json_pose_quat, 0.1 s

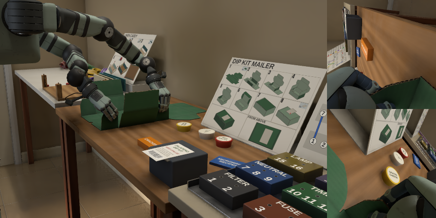R 588 -178 852, 5 1 -100, 7 -100 0, 0, tips 12 32 104, 17 41 105, 2 41 105, -11 40 103. L 353 -174 847, 59 4 -81, -6 100 1, 0, tips 13 -32 104, 18 -41 105, 5 -43 105, -11 -44 103. Base. Camera -124 -1331 1198, 51 83 -25, 85 -52 0
{"right": {"position": [0.588, -0.178, 0.852], "rotation": [0.002, -0.999, -0.033, -0.023], "gripper": 0.000, "thumb": [0.012, 0.032, 0.104], "index": [0.017, 0.041, 0.105], "middle": [0.002, 0.041, 0.105], "ring": [-0.011, 0.040, 0.103]}, "left": {"position": [0.353, -0.174, 0.847], "rotation": [0.309, -0.028, 0.951, 0.013], "gripper": 0.000, "thumb": [0.013, -0.032, 0.104], "index": [0.018, -0.041, 0.105], "middle": [0.005, -0.043, 0.105], "ring": [-0.011, -0.044, 0.103]}, "base": [0.000, 0.000, 0.000]}

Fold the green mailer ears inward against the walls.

{"right": {"position": [0.586, -0.178, 0.853], "rotation": [0.003, -0.999, -0.031, -0.023], "thumb": [0.016, 0.062, 0.088], "index": [0.016, 0.025, 0.096], "middle": [0.005, 0.031, 0.100], "ring": [-0.009, 0.033, 0.099]}, "left": {"position": [0.355, -0.173, 0.848], "rotation": [0.309, -0.029, 0.950, 0.012], "thumb": [0.016, -0.063, 0.088], "index": [0.016, -0.023, 0.096], "middle": [0.004, -0.035, 0.101], "ring": [-0.010, -0.039, 0.101]}}
